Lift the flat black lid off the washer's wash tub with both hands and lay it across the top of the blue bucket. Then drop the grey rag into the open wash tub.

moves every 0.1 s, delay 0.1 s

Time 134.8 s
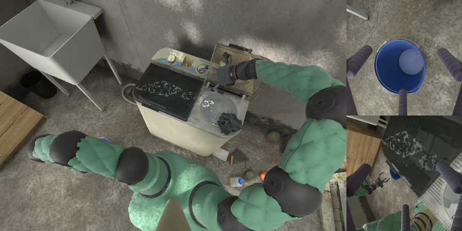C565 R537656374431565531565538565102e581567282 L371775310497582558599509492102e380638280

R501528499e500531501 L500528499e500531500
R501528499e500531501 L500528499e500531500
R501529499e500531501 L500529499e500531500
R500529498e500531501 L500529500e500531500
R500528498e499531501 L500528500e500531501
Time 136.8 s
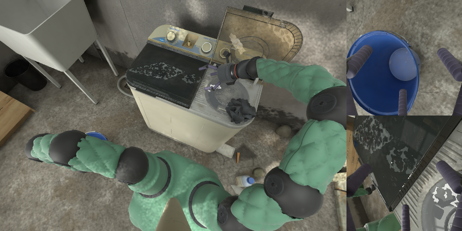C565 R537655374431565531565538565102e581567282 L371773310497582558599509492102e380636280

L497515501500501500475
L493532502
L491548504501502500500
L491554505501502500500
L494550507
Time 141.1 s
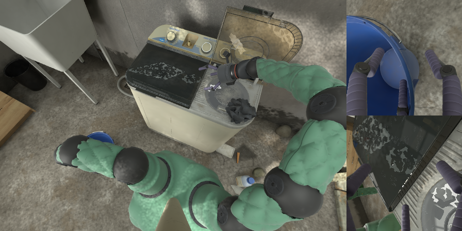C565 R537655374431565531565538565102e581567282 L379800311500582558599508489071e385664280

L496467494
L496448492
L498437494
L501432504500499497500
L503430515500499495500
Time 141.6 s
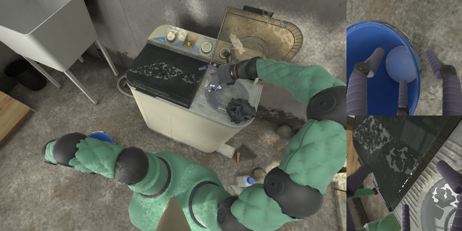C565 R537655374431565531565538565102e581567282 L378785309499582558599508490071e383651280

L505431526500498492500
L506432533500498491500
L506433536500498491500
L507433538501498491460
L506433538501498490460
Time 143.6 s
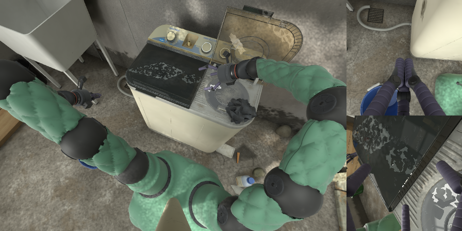C565 R537655374431565531565538565102e581567281 L392682368530576558592460504002e408565298

L530447546500497489500
L533450547500497489500
L536455548500497489500
L540460550500497489500
L543468553501497489500
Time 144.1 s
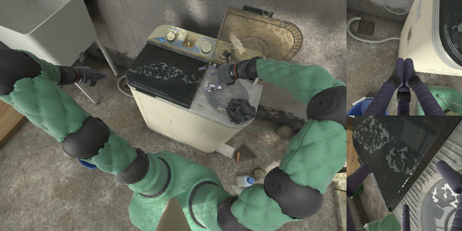C565 R537655374431565531565538565102e581567281 L404663387539571559585447508002e415559299

L547477553501497489500
L548489553501497490500
L548499551500497491500
L544508544500498492500
L537512536501498494500
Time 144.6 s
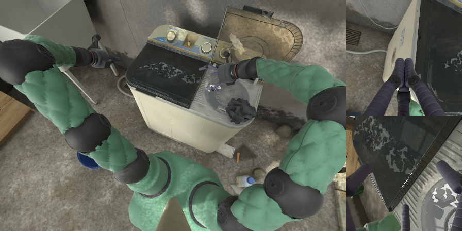C565 R537655374431565531566538565102e581567281 L422657408546566560576436511002e419561307

L524510523
R500498498 L513506511501499498500
hold
hold
hold
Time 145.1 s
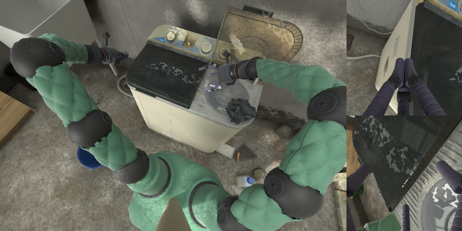C565 R537655373431565531565538565102e581567281 L430661416548563561573433512002e419566314

hold
L500498499
R500500499 L501500499
R497508501 L503508501
R493518504 L507518503
R489526507 L511526505500501500500
R487529508 L513529504
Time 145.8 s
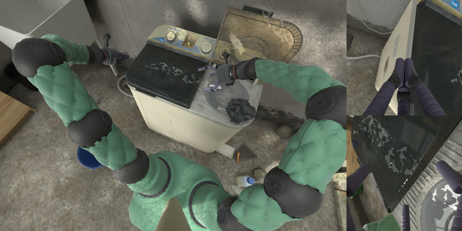C565 R536657374431565531565538565102e580568283 L431663417548563561573433512002e419567316

R485523507501500501500 L515522501
R484516506 L517513496
R484507506 L518505493
R485502505 L515499493
R487497502 L514494492
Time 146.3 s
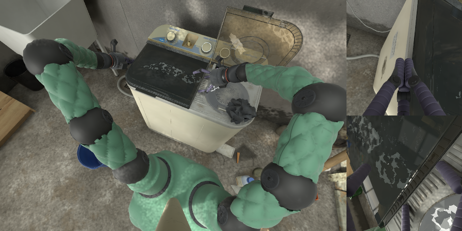C565 R531665377431565532565538566102e578573288 L436672418547563561574433512002e420571319

R490490500 L513487491
R489480499 L513480490
R488471498 L512474490499504498500
R488469497 L512472489
R489470498 L512474489
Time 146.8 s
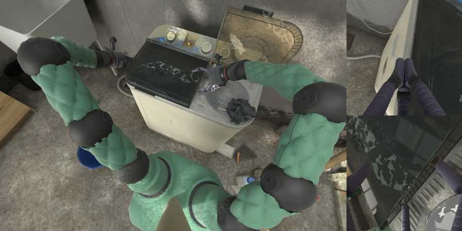C565 R530661377432566531566537565102e577570286 L436666416545564563574435513002e421567316

R489478499 L512481491
hold
L513497493
hold
hold
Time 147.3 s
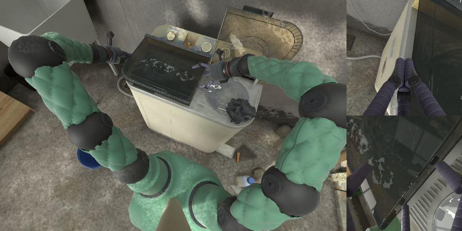C565 R529654376432566531566537565102e576566283 L435659416545564563575435513002e422563312

R478497493 L501499485498504498500
R465496484 L488499476
R449495473501500502500 L472498465497504498500
R440494466 L463498458497504499500
R434494461 L457498453496503499500
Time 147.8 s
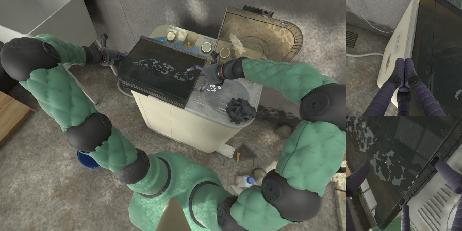C565 R521654370432566531566537565102e574564280 L427658410544565562575435514002e421562309

R432495459500500502500 L455498451496503500500
R431495459 L454499449
R431495458 L454500449496503499500
R432496458501499502500 L454501448495503499500
R432496459501499502500 L454501448495503500500
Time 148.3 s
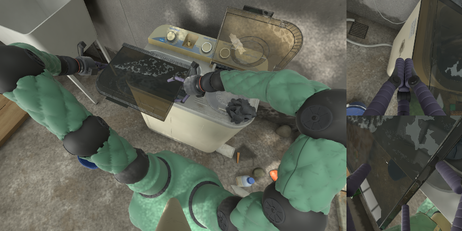C565 R498653354433567531567537565102e565556273 L404657393542568561576438517002e416559301

R433497459 L454502447495503500500
R433498459500499502500 L454504447495503500500
R434500459 L455506447494502500500
R434501459501498502500 L455508447494502500500
R436503460501498502500 L456511446494501500500
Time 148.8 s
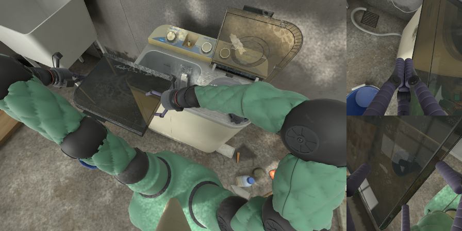C565 R475654336434569530567536565102e553553266 L381658375538572558579442521002e412560296

R437506460501497502500 L457514445494501500500
R440511462 L459519444493500500500
R443517463501496502500 L461524444492499501500
R448525467501496502500 L466534445491498502500
R454533471500495502500 L471542447491497502500
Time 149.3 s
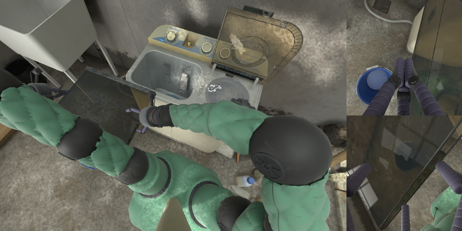C565 R454661319435571527566535567102e540555260 L359664355532578554580447528002e404564292

R463543477500494502500 L479552452491496502500
R470551484501493502500 L487560456490495502500
R478558491501493503500e474550517 L494566462490495502500
R483561496501493503500 L499570466491494502500
R486564500501493503500 L502572471491494501500
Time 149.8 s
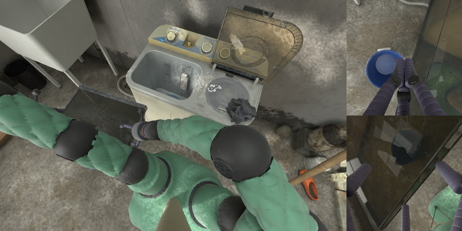C565 R444683310435573521562534571102e528568262 L347685340521586547581457541002e396572291

R487566503502492503500 L504574473492494501500
R487567505502492503500 L504574475492494501500
R486567505502493503500 L504575477493494501500
R484567505502493503500 L503574478493494500500
R483567505502493503500 L501574478494495500500
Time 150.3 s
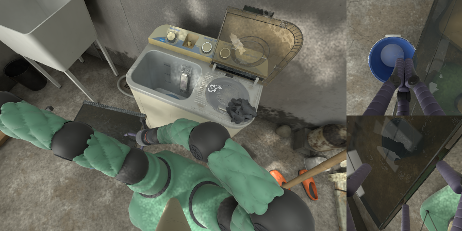C565 R443712310434574515556534576102e520590273 L344713331511591541578467554002e388585292

R480567505502493503500 L499574477494495500500
R478566505502493503500 L498574477495494500500
R475566504502493503500 L495573477495494500500e476561500
R473565503502493503500 L493572476495494500500
R471565502502493504500 L491571476495495500500
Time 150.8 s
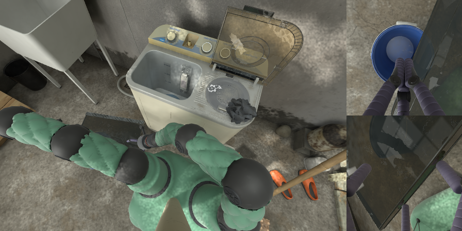C565 R437741310434575509549534580102e512615281 L337742323503594535573474563002e379606292

R469562501502493504500 L490568477496495500500
R470555501502494504500 L492561479496496499500
R472545501502495503500 L494551481497496499500
R479528501502496503500 L501535486
hold
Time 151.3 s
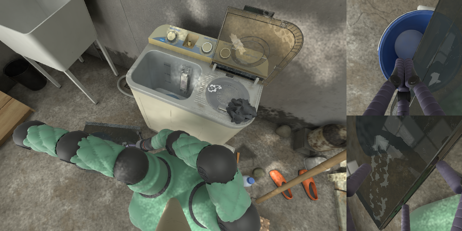C565 R430766309433574505544534583102e504640285 L329765315497595529569481570002e374629290

L511509496
R490495504
hold
hold
hold
hold
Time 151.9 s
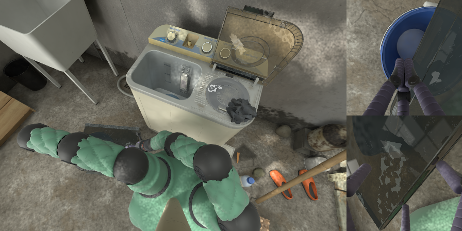C565 R428769309433574504543534584102e502645285 L328768314496596529568482571002e373633289

Re493501508
Re491497512
Re488496517
hold
R490502504e491508512 L512510498500501497500e499505500
R487516504501498504500e494509507 L510523498500501499500e501525499
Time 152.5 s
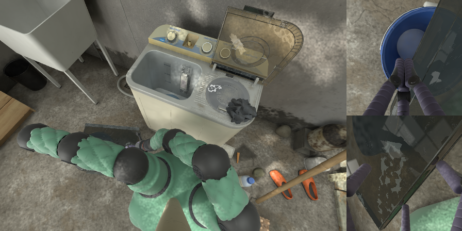C565 R428768309433574504543534584102e500643288 L328768314496596529568482571002e373633289

R485532503501498505500e493544501 L507538498500501501500
R482545504501499506500e495560495 L504549498501502502500
R481549503 L503551498501502502500
R480545503502499505500 L501548499
R480535505 L502539499500501499500
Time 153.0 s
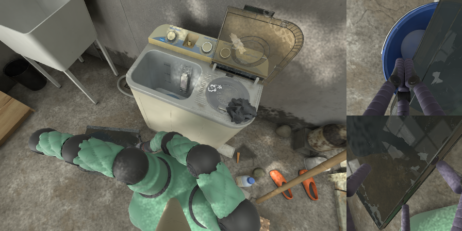C565 R426782309432573504542535583102e498658288 L325780314491595529569485571002e374646288

R482526505 L503532499
R484519504 L506525499
R486512504 L508520499
R488506504 L510515499
R490501504
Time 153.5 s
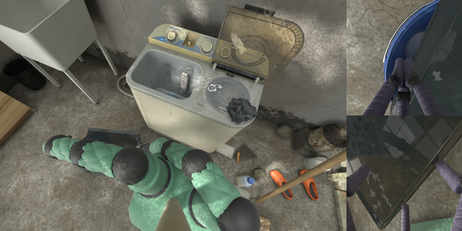C565 R422795309431572505542535584102e497673285 L321792314489595529569486571002e377661287

hold
hold
hold
hold
L509507498500501498500
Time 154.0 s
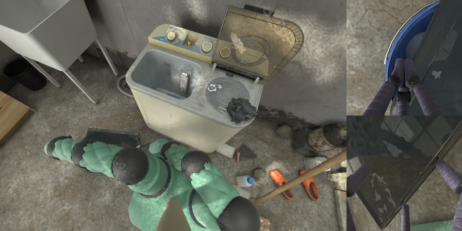C565 R421797309431572505542535584102e496676284 L320793314489595530569486571002e377663287

L504507499500501499500
L498505499500501500500
L494501499500501503500
L491496499500501505500
R498494502 L489489499500500507500
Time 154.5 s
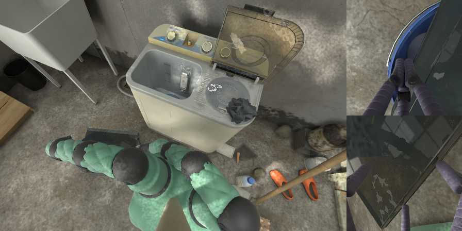C565 R420797310430571504541535584102e496676284 L319794314488595530570487570002e378666286

R509492500 L489475500500500506500
R521486499e511483513 L492461500
R530472499e515464522 L507451499501502501500e493468504
R532457498 L523451498502503498500e493440503
R526443498 L542460497503505498500e496442504
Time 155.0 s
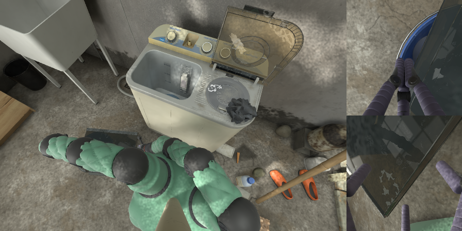C565 R425792310429570505540535585102e499671287 L316784315482594530571491570002e376656287

R518432498 L556469497503505500500
R514427500501500500500 L565485495503506501500
R515426501502499500500 L568494495503506503500
R521426503505499500500 L569496496503506504500
R527428505507499500500 L569498496503506504500
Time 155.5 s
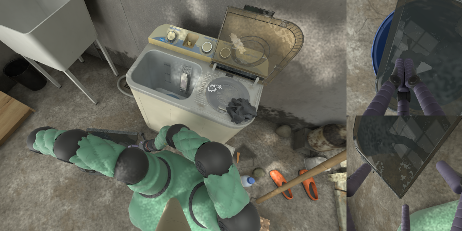C565 R433765310429570506540533585102e504644293 L338775314484592536576489564002e378638288

R532430506508499500500 L570498496503506504500
R535432507508499500500 L569498495504506504500e537498494
R537432506509498499500 L569498495504506504500
R539433506509498499500 L568498496504506504500
R540434506510498499500 L568499496503506504500
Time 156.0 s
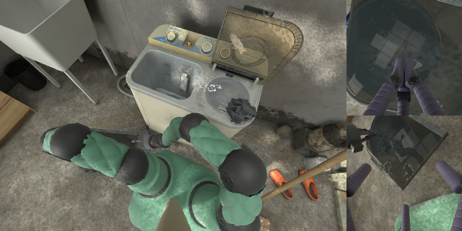C565 R446738313429569513540523589102e515617292 L365775312482589541582491557002e392635286

R542435506510498498500 L568498497503506505500
R543436505510498498500e543442483 L568498496504506505500e522503500
R545437505510498498500 L568498496504506505500
R546438505510498497500 L568498496504506504500
R547439505511498497500 L567498496504506504500e504513509
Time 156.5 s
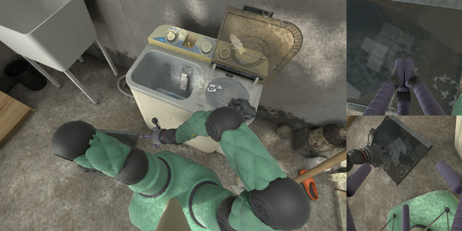C565 R463713316430569522538510592102e532594285 L392775311480586547587494549002e403635285

R549440504511498496500 L567497497504506504500
R551442504511498496500 L567498497504506505500
R552442504511498496500 L567500496504506505500
R554444504511498495500 L565505496504506505500e504536515
R555445503512498495500 L555518496504506504500e503548512
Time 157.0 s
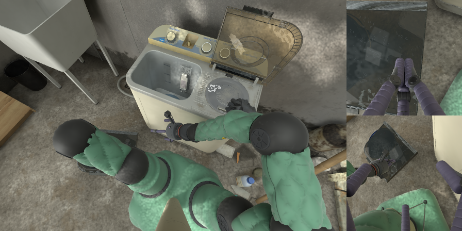C565 R482690318433568530536493593102e551574272 L418775310479582553591497542002e407641288

R557447503512498494500 L542532498503506504500
R559449503512498493500 L526539498503504503500
R560450502512498493500 L514537499502503502500
R562452502512499492500 L506526499
R563454502512499491500
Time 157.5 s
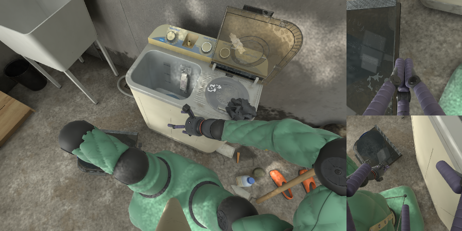C565 R505670319438567540532475591102e567558253 L432788310478579558593499536002e410660290

R565456503512500490500
R566458503512501489500
R568460502513502488500
R569463502513503486500
R571466502513505484500
